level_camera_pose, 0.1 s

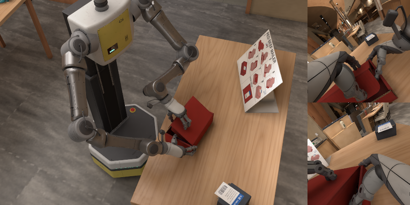R 82 1521 942, 41 50 76, 78 23 -58, 104, tips 9 -8 133, 25 115 134, 7 113 136, -11 44 71. L 53 1456 1014, 14 99 -9, -82 16 55, 74, tips 11 -4 134, 25 -94 136, 6 -94 136, -11 -44 68. Base. Camera 1592, -4 78 62, 100 5 0
R520880486541550576578523442104t500500500i500500500m500500500r500500500 L513864503514599491418516555074t500500500i500500500m500500500r500500500 B500500500

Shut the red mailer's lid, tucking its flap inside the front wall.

R520882486542550575579520442103t500502501i500503498 L515867502519597488419522554075t500499500i500497500m500498500r500501503
